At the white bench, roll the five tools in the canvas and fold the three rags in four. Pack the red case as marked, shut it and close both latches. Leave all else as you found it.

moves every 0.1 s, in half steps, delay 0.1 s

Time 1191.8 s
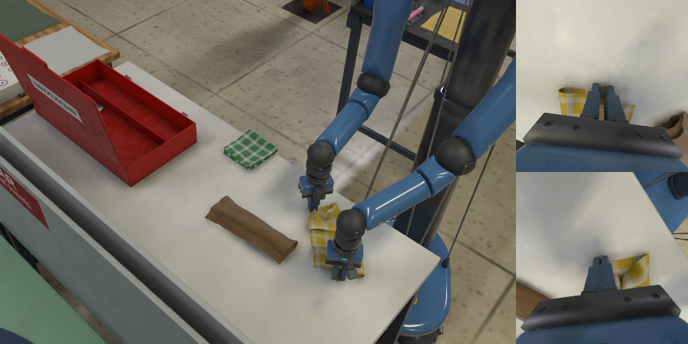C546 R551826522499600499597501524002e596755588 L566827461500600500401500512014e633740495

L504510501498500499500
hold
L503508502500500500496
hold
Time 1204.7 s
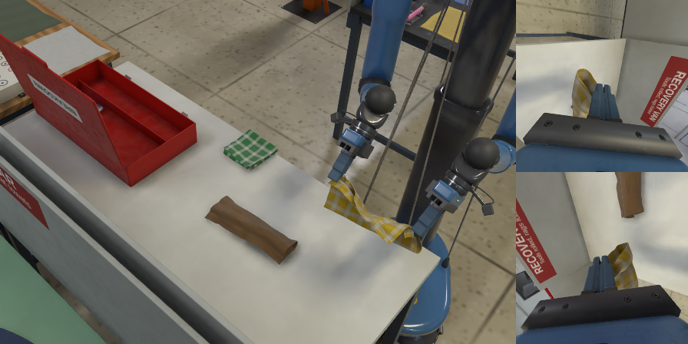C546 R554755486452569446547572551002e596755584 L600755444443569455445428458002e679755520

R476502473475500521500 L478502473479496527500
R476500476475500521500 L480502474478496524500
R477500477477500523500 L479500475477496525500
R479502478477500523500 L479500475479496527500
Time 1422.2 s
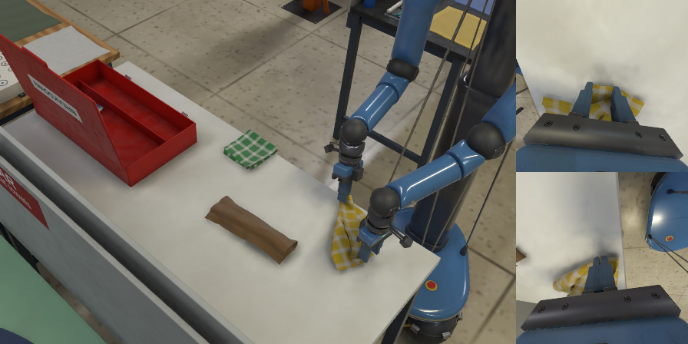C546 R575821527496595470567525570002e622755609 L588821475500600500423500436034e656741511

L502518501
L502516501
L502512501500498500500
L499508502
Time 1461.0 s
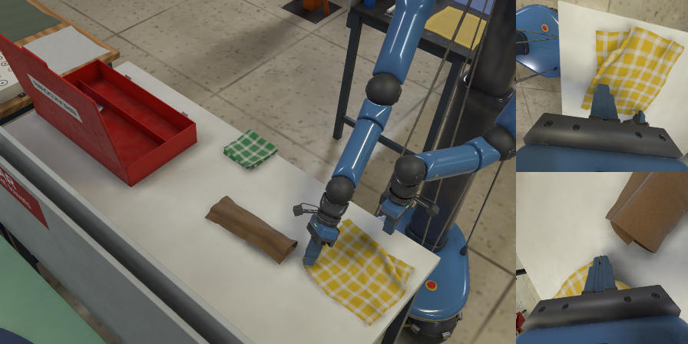C546 R544823469467584456477539589002e596738558 L598799480496600496433495426000e671749518

hold
L509510495501500498500
L520520488
L528528484501500498500
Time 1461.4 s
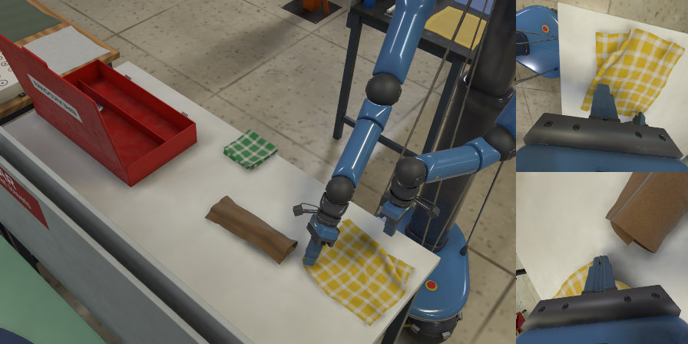C546 R544823469467583456477539589002e596738558 L600800479497600497433496426000e671749518

L532532479501500498500
L534534476503500500500
L535534479504500498500
L535536479502500497500
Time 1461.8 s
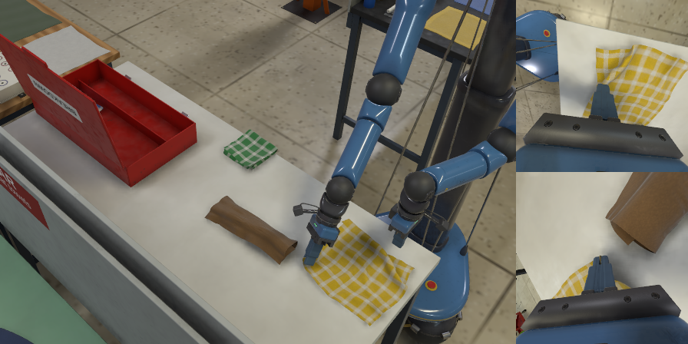C546 R544823469467583456477539589002e596738558 L607808474498600499433498426000e675750518

L533536478
L528538481501502498500
L524540486
L516542490
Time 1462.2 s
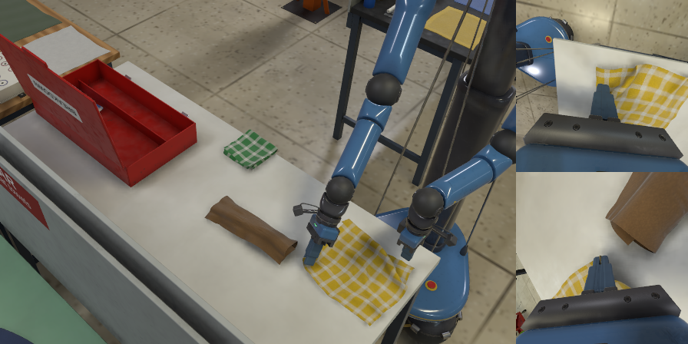C546 R544823469467583456477539589002e596738558 L614816470500600500433500426000e678751517

L509542495
L504536498
L503528500
L503514500
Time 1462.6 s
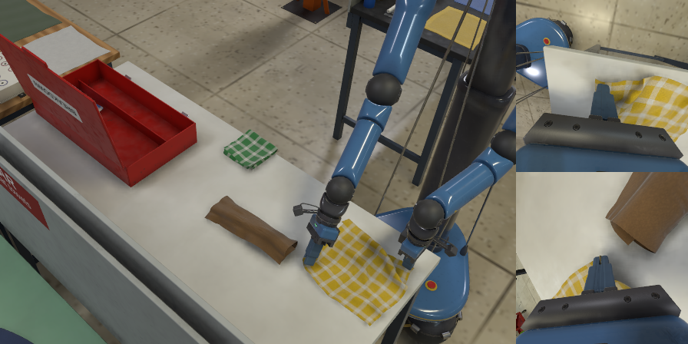C546 R544823469467584456477539589002e596738558 L616825469500600500433500426000e678751516

hold
hold
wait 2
L500502500
hold
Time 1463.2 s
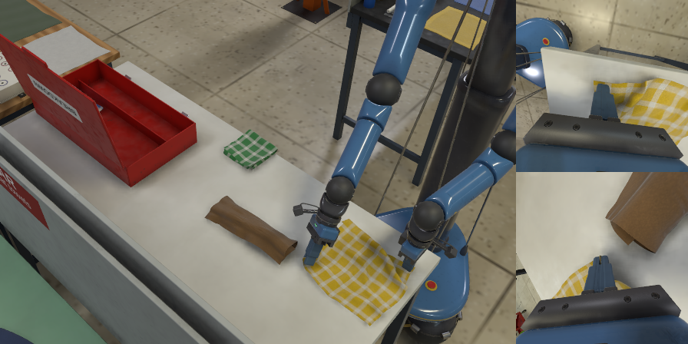C546 R544823469467583456477539589002e596738558 L616826469500600500433500426000e678751516

L500502500
hold
L507502503
L517502508
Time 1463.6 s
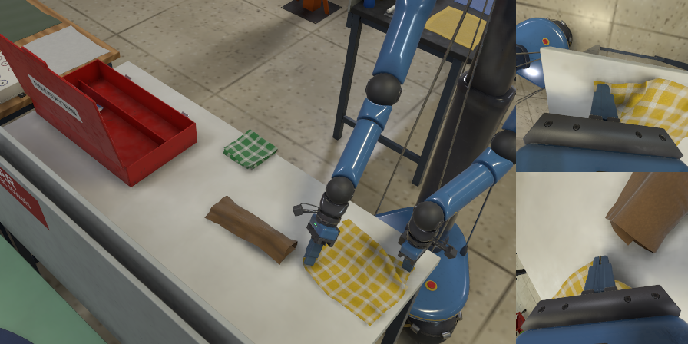C546 R544823469467583456477539589002e596738558 L616827469500600500433500426000e678751516

L521502509
L522504507
L522504507
L522502510
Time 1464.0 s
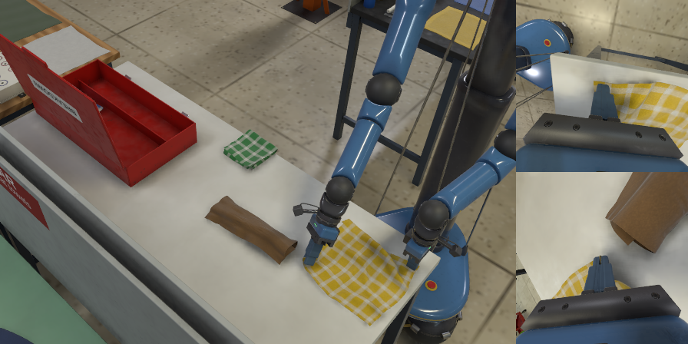C546 R544823469467583456477539589002e596738558 L620827470499600500433500426000e681752519

L522502510
L522504507
L522502507
L522502510
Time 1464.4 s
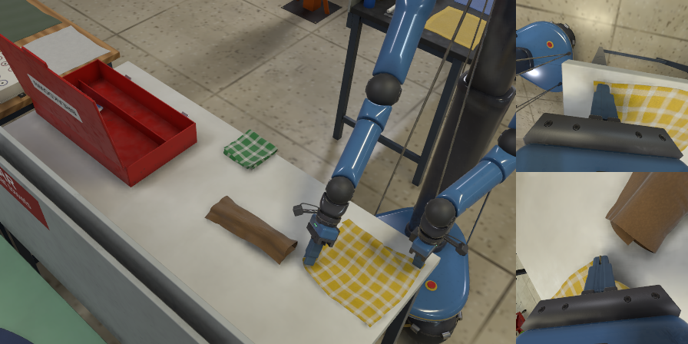C546 R544823469467583456477539589002e596738558 L625827472499600500433500426000e685753521

L522504510
L519502508
L513502506
hold
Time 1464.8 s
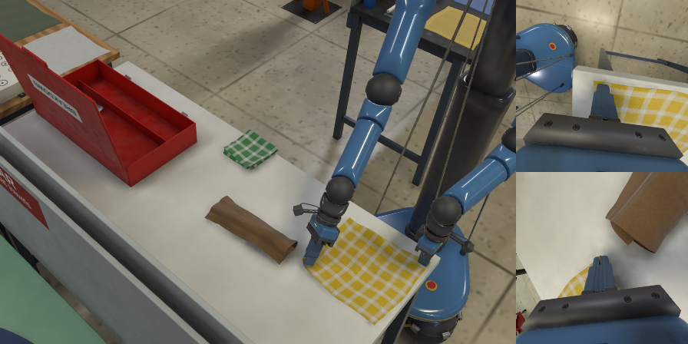C546 R544823469467583456477539589002e596738558 L629827474499600500433500426000e689754524

hold
hold
hold
R502506501504500498500
R503512502505500497500
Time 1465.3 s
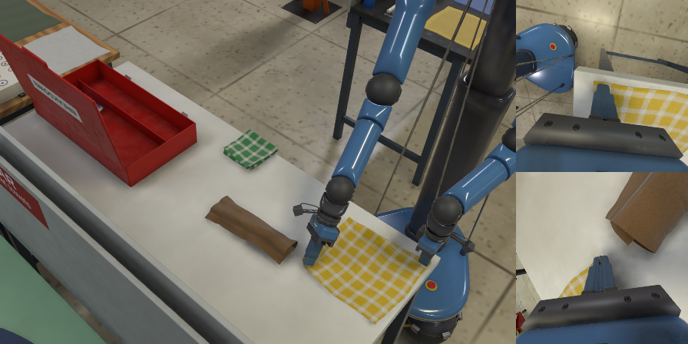C546 R544824469468584456477538590002e596738558 L629827474500600500433500426000e689754525

R502508501
R502504501
hold
hold
R500500500
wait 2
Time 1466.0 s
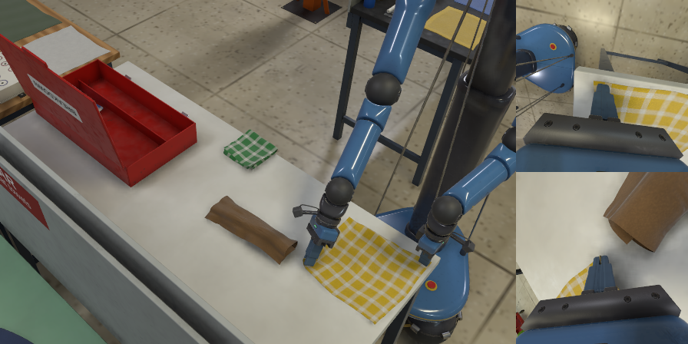C546 R544824469469585458478537590002e595736557 L629827474500600500433500426000e689754524

hold
R500500500500500500520
hold
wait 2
R499506504
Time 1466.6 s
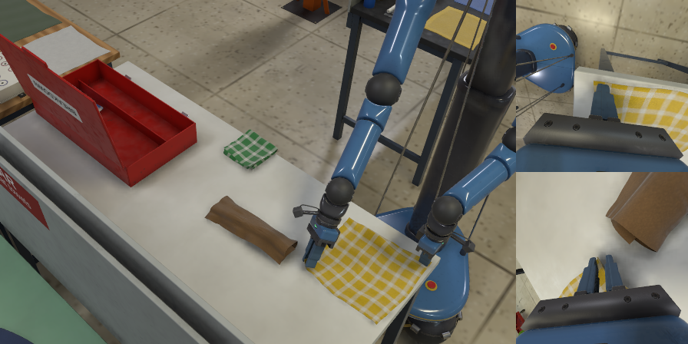C546 R545824468469585457478537590020e595736556 L629827474500600500433500426000e689754525

hold
hold
hold
R501496511505502497500 L498488499501498498510
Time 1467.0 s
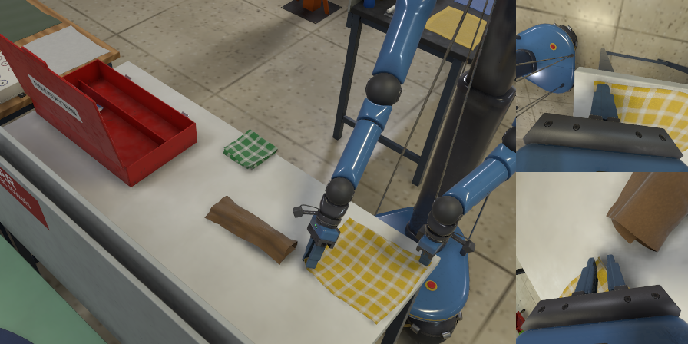C546 R545824468469585457478538590020e595736556 L629827474500600500433500426000e689754524

R502482517508504493504 L497472498501498498516
R503464515506508492500 L491460493
R509460517506514489506 L489458488498500499521
R514466521507520485500 L484466482
